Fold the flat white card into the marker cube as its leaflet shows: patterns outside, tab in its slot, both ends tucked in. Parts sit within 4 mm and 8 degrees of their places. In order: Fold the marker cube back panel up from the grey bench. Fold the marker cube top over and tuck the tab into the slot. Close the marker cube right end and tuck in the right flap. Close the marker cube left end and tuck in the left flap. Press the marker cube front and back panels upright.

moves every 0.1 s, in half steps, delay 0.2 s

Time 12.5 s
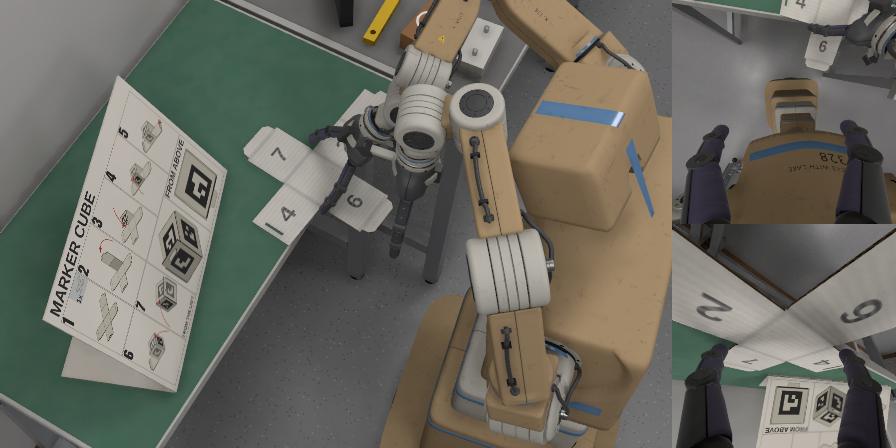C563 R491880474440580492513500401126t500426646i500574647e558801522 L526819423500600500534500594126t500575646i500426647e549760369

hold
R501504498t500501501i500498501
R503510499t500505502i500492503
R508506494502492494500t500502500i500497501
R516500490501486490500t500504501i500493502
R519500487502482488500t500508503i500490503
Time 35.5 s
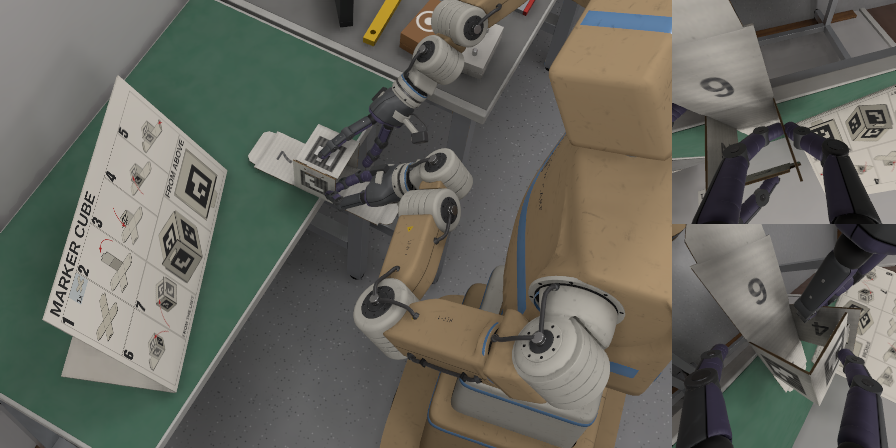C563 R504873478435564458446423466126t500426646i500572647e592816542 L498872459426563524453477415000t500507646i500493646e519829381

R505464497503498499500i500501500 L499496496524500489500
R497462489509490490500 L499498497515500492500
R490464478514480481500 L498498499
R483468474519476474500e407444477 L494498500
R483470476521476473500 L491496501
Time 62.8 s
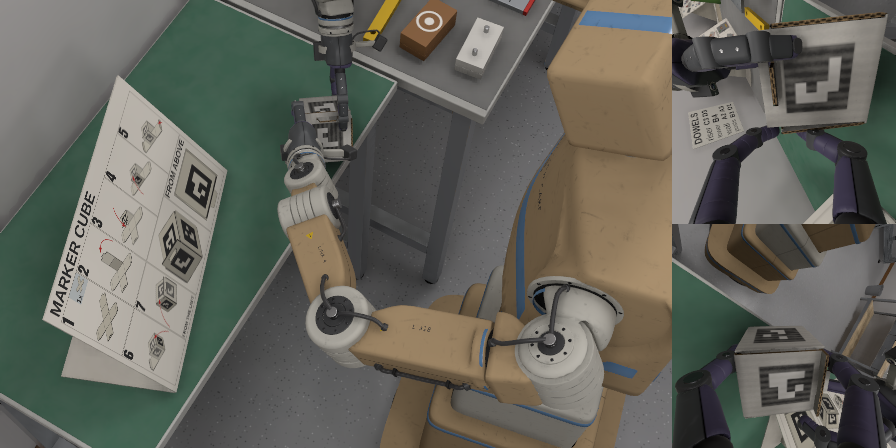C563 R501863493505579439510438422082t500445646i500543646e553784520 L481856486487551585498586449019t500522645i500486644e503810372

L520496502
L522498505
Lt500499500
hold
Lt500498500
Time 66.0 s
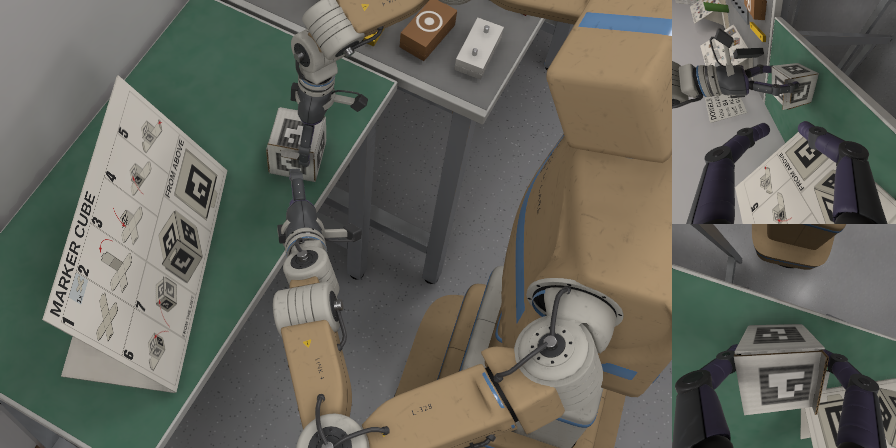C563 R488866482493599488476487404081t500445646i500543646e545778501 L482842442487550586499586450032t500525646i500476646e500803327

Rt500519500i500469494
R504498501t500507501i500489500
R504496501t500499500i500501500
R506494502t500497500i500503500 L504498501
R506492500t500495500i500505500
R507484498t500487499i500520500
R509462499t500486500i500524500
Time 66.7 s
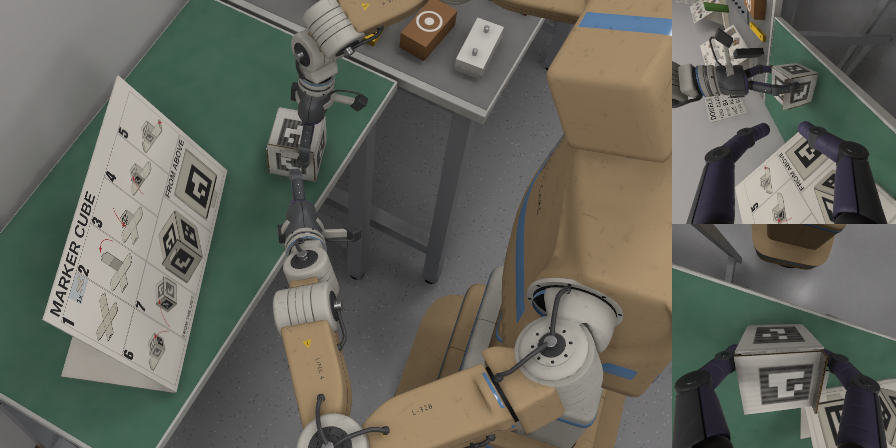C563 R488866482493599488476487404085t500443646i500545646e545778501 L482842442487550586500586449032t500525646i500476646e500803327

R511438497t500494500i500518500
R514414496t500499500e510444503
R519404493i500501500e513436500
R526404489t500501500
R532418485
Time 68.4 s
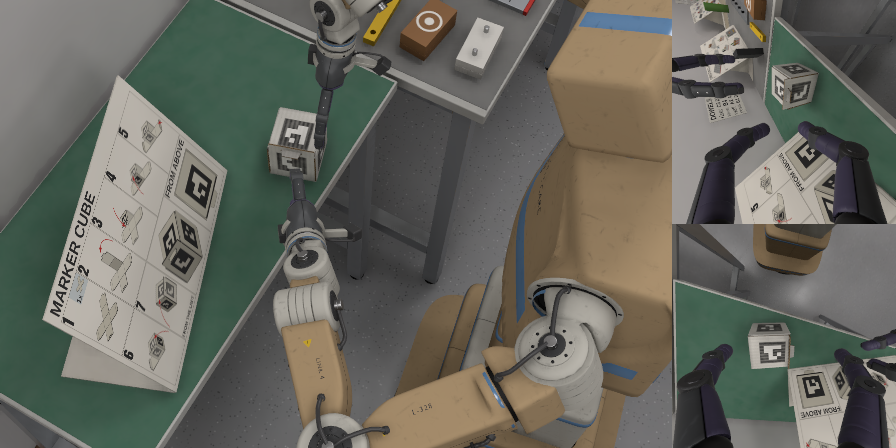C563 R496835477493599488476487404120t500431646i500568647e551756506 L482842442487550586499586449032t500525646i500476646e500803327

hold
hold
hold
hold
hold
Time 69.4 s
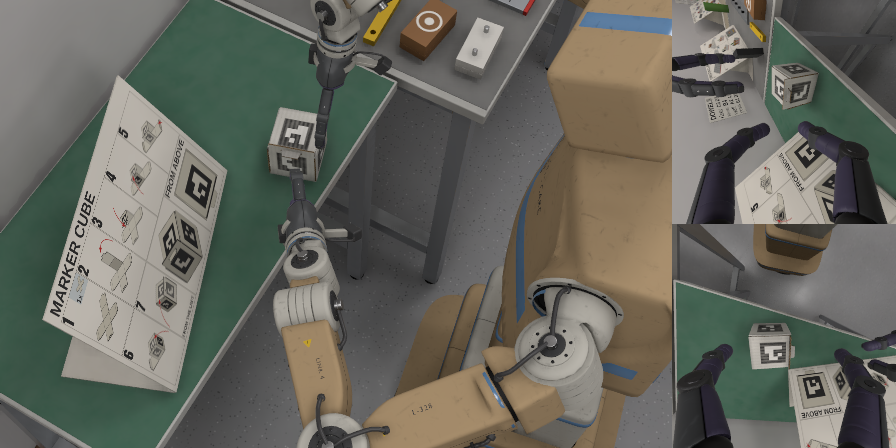C563 R496835478493599488476487404120t500431646i500568647e551756507 L482842442487550586499586449032t500525646i500476646e500803327

done
